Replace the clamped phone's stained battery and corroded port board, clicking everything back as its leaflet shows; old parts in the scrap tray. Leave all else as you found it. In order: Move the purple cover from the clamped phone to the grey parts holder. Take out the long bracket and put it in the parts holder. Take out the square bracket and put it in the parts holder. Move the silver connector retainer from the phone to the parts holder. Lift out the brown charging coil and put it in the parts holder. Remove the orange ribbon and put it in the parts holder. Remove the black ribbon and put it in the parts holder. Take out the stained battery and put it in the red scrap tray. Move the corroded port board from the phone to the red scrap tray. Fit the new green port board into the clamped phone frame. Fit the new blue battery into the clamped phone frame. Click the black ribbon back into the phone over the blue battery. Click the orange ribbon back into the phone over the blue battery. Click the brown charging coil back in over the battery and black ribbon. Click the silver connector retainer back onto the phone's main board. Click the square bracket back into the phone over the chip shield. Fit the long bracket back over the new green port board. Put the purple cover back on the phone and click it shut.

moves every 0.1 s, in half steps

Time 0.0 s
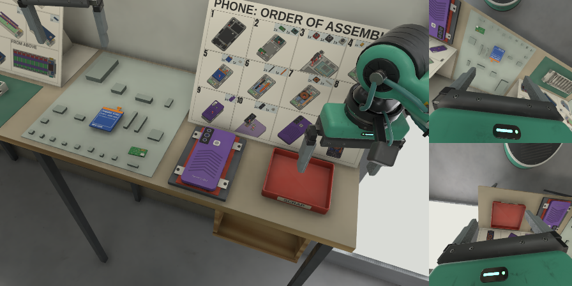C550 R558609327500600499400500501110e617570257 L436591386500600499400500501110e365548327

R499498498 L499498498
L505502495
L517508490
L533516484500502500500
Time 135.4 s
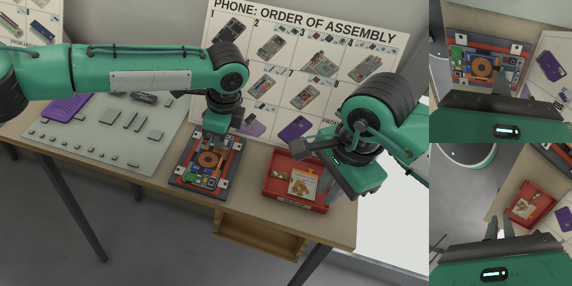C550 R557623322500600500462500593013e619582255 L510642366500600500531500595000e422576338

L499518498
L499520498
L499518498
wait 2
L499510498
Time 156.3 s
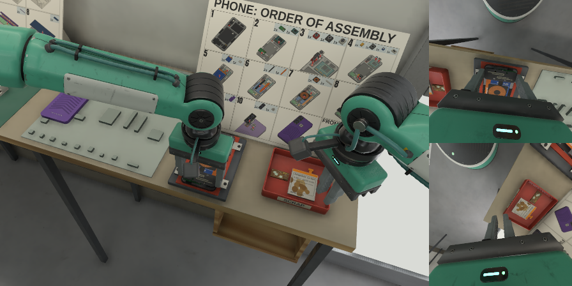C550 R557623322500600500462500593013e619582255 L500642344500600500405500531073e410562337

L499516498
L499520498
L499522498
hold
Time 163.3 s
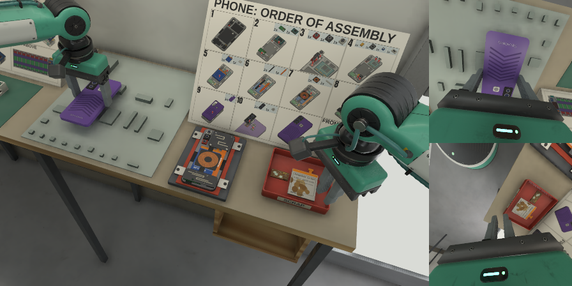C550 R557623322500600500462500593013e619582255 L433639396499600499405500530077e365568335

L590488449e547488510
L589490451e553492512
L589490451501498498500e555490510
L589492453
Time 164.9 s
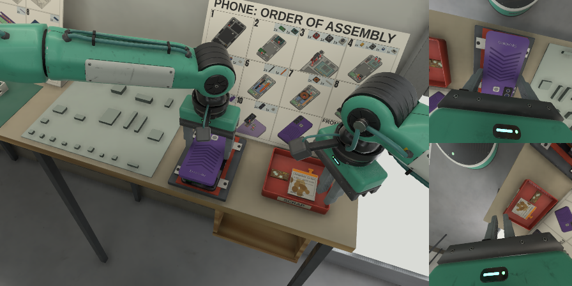C550 R557623322500600500462500593013e619582255 L504639359500600499404500529077e415566337

L501502496
hold
hold
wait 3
L500502500500502500500
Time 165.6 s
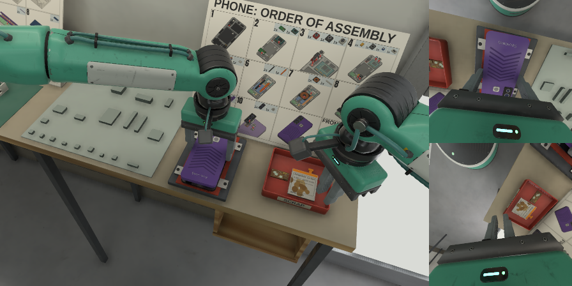C550 R557623322500600500462500593013e619582255 L505640359500600499404500529077e416566337

L500506500500504500500
L501508498
L499508498500502500500
L499508498
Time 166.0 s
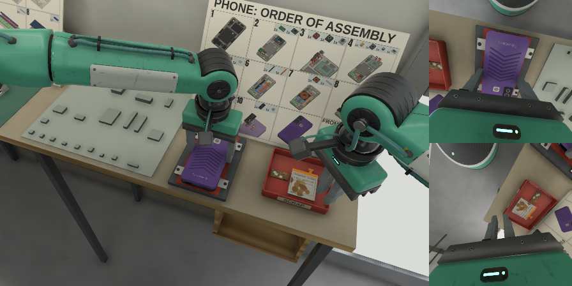C550 R557623322500600500462500593013e619582255 L505642359500600499405500531077e416568337

L499508498
hold
L499500498
hold
hold
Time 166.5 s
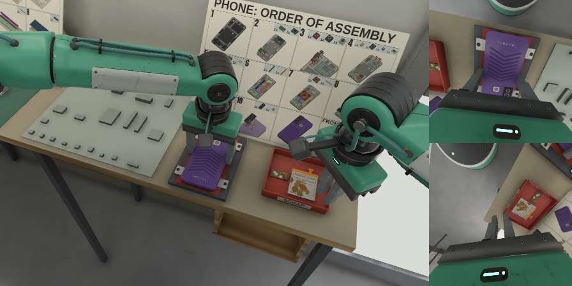C550 R557623322500600500462500593013e619582255 L505643359500600499405500531077e417568337

L499500498500500500510
L499500498500500500506
hold
hold
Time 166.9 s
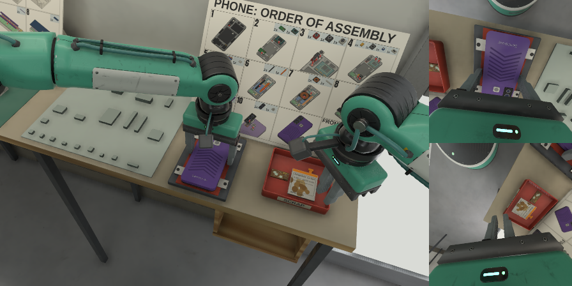C550 R557623322500600500462500593013e619582255 L505643359499600499405500531083e417568337

L496492499
L497480497
L497478495
L498488493
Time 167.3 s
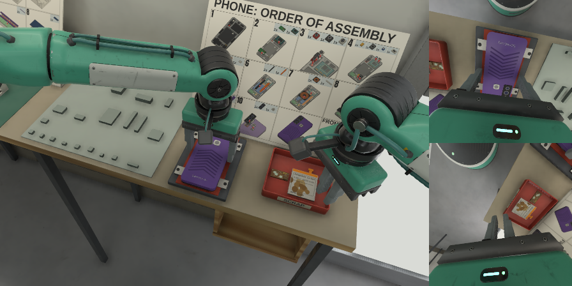C550 R557623322500600500462500593013e619582255 L505640359500600499405500531083e416567337

L497496495e505494497
hold
hold
hold
L499498498500500500469
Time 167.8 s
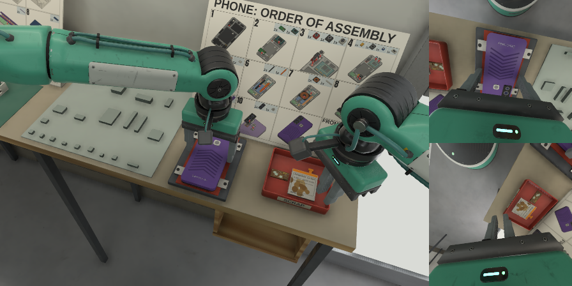C550 R557623322500600500462500593013e619582255 L505640359500600499405500531083e416566337

hold
hold
hold
L497500497
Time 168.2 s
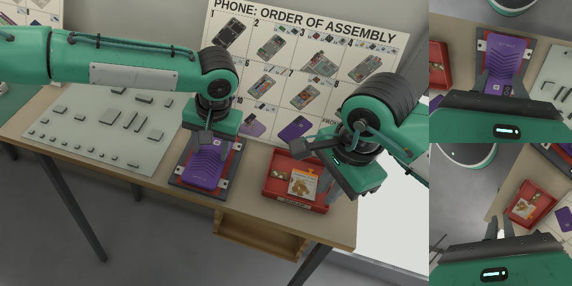C550 R557623322500600500462500593013e619582255 L505640359499600499405500531052e416566337

L497506497
L498510499
L498512499
L498516499
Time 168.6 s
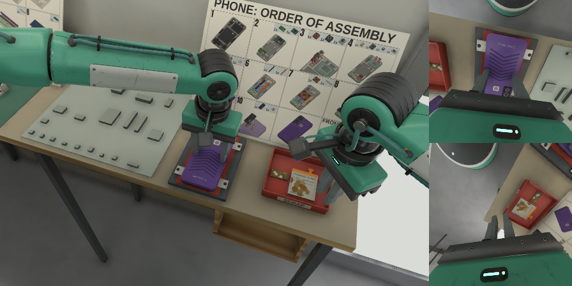C550 R557623322500600500462500593013e619582255 L505641359499600500405500531052e416567337

L499524498
L498528499
L498528499499500498500
hold
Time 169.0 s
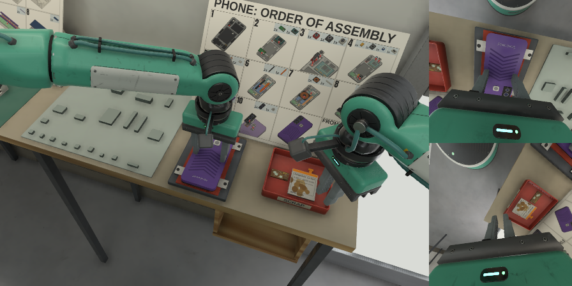C550 R557623322500600500462500593013e619581255 L505641359499600500405499530052e417567337

hold
L499530498
L499532498
L499534498
L498536499
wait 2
L499512498
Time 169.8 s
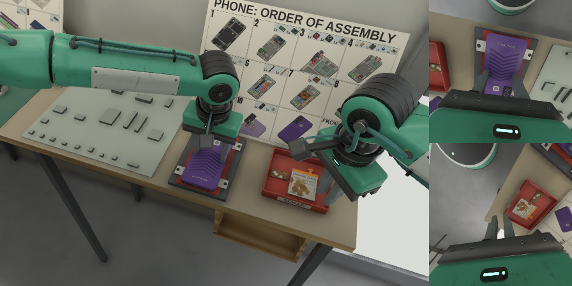C550 R557623322500600500462500593013e619582255 L505642359498600501405498530052e417567337

L499494498
L499486498
L499482498501500498540
L497486495501500498540
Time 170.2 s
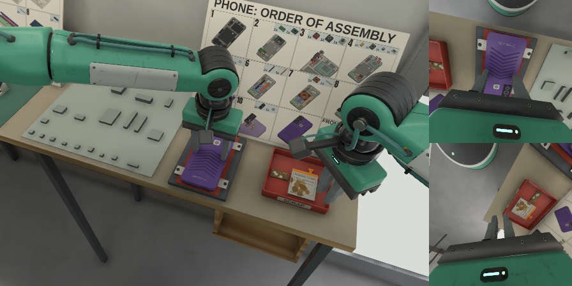C550 R557623323500600499462501593013e619582255 L505640359499600500405499531065e416566337

L497494497501500498531
hold
hold
hold
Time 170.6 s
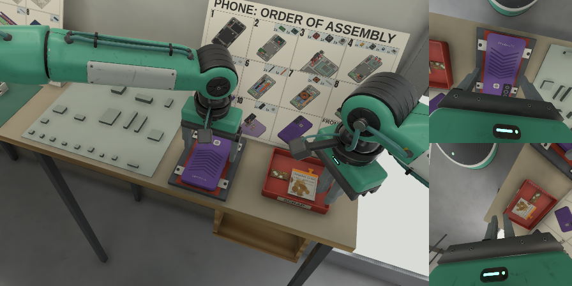C550 R557623322500600500462500593013e619582255 L505639359500600500405500531092e416566337

L499498498
hold
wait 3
L499504498
L499506498
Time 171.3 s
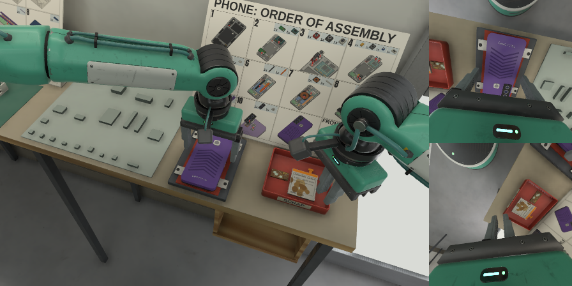C550 R557623322500600500462500593013e619582255 L505639359500600500405500530096e416566337

hold
hold
L497498497500500500460
L497498497500500500460e506500500
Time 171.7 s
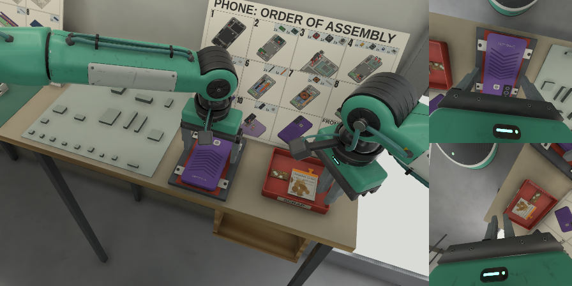C550 R557623322500600500462500593013e619582255 L505640359500600500405500531092e416567337

L498498499500500500460e507496498
hold
L499498498
hold
L499502498
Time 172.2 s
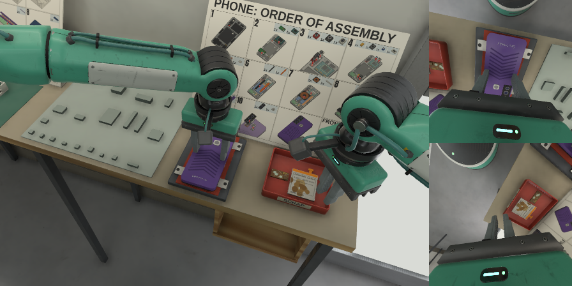C550 R557623322500600500462500593013e619582255 L505640359500600500405500531052e416566337

L499508498
L499510498
L499510498
L499514498
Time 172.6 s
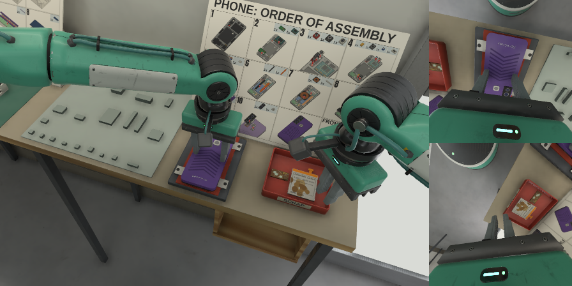C550 R557623322500600500462500593013e619581255 L505641359500600500405500530052e416567337

L499524498
L499530498
hold
hold
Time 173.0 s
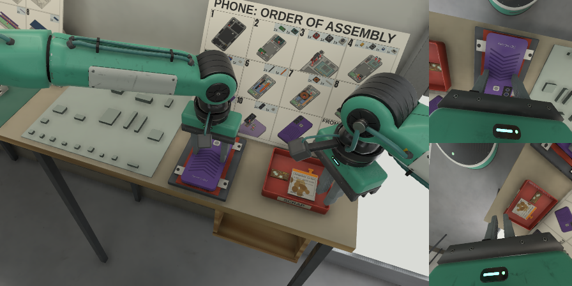C550 R557623322500600500462500593013e619581255 L505642359500600500405500530052e416567337

L499514498
L499502498
L499492498
L497482497
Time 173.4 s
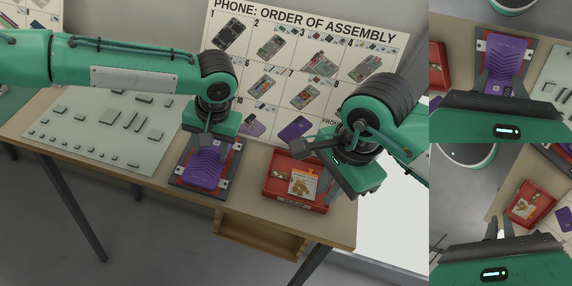C550 R557623323500600499462501593013e619582255 L505641359500600499405500531052e416567337

L493470494
L490460491e493474494
L481448485
L473442476
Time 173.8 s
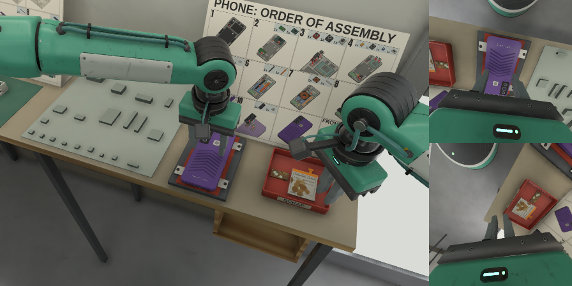C550 R557623322500600500462500593013e619582255 L503633357500600500405500531052e413561336

L466440471
L465444468
L468454471
L474466479e479476493
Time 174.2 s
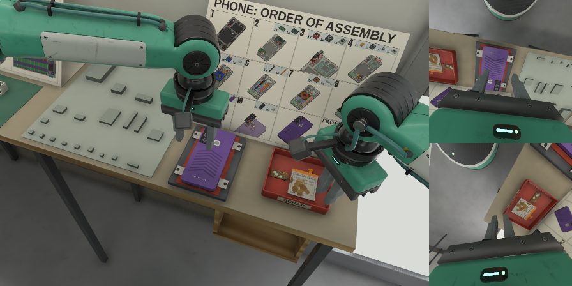C550 R557623322500600500462500593013e619582255 L496622351500600500405500531052e405554335

L483478485
L490486489
L493494494
hold
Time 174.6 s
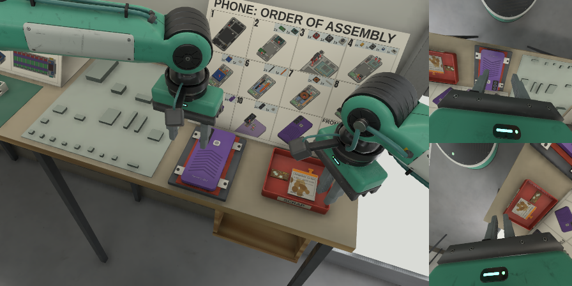C550 R557623322500600500462500593013e619582255 L494619349500600500405500531052e403551334

hold
hold
hold
hold
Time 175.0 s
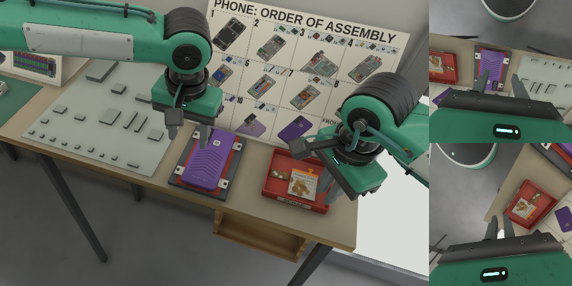C550 R557623322500600500462500593013e619582255 L494619349500600499405500531052e403552334

hold
hold
hold
hold
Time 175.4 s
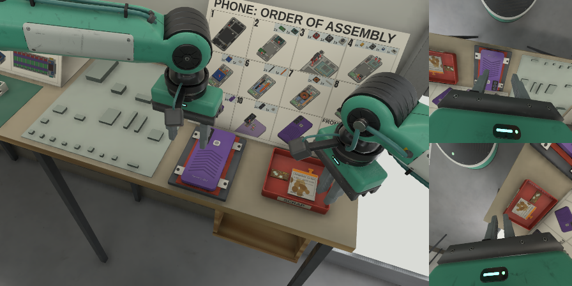C550 R557623322500600500462500593013e619582255 L494619349500600499405500531052e403552334

done
